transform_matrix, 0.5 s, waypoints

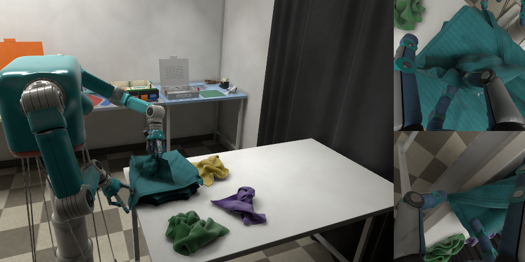R 252 -113 831, 57 3 -82, 82 3 57, 50, tips 0 -32 123, 94 0 110, 0 32 123, -96 0 108. L 416 -9 968, -11 -46 -88, -99 0 12, 0, tips 0 8 121, 75 0 122, 0 -6 119, -75 0 122. Base. Camera 168 -1213 1615, 32 86 -39, 94 -34 3
right matrix: -0.041 0.818 0.573 0.252 0.999 0.027 0.033 -0.113 0.012 0.574 -0.819 0.831; gripper: 0.050; thumb: 0.000 -0.032 0.123; index: 0.094 0.000 0.110; middle: 0.000 0.032 0.123; ring: -0.096 0.000 0.108
left matrix: 0.055 -0.993 -0.109 0.416 -0.886 0.002 -0.464 -0.009 0.461 0.122 -0.879 0.968; gripper: 0.000; thumb: 0.000 0.008 0.121; index: 0.075 0.000 0.122; middle: 0.000 -0.006 0.119; ring: -0.075 0.000 0.122
base: 0.000 0.000 0.000

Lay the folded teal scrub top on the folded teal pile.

right matrix: -0.041 0.819 0.572 0.262 0.999 0.027 0.033 -0.112 0.011 0.573 -0.820 0.821; index: 0.096 0.000 0.108
left thumb: 0.000 -0.009 0.108; middle: 0.000 0.017 0.100; ring: -0.076 0.000 0.122
base: 0.000 0.000 0.001
